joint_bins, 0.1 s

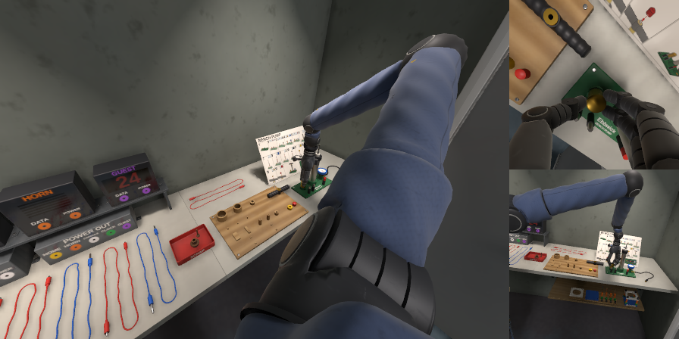R joints 21 116 -63 97 -47 19 159, 313 -952 61, 0 -1 -100, 29 -96 1, 25, tips 0 -24 176, 15 24 178, -15 24 178. Torso joints 656. Base. Head -57 33. Camera 100 -86 701, 45 -70 -55, -84 -54 0

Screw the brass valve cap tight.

123 129 129 128 132 130 102 51 128 127 128 128 129 128 128 129 128 128 128 128 128 128 128
